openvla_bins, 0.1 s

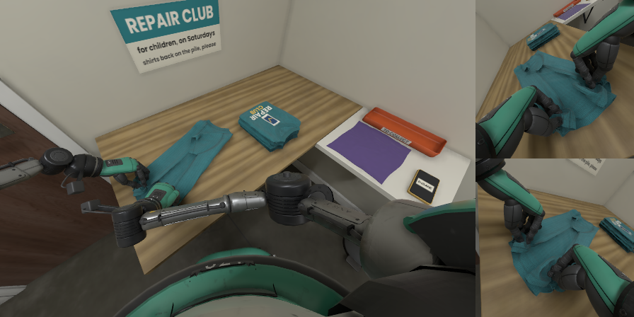R -252 147 529, -22 54 81, 17 -80 58, 0, tips 12 51 121, 21 49 125, 4 52 124, -13 47 121, -28 49 110. L -346 91 568, 9 67 74, -76 53 -39, 2, tips 17 -39 124, 23 -54 127, 4 -57 124, -12 -50 122, -28 -50 110. Base. Head -9 49. Camera 534, 1 -59 -81

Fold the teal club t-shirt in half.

128 129 128 128 128 128 1 127 123 131 128 131 129 127 131 129 128 130 129 127 130 128 128 128 128 128 128 128 0 128 128 128 128 128 128 128 128 128 128 128 128 128 128 128 128 128 128 128 128
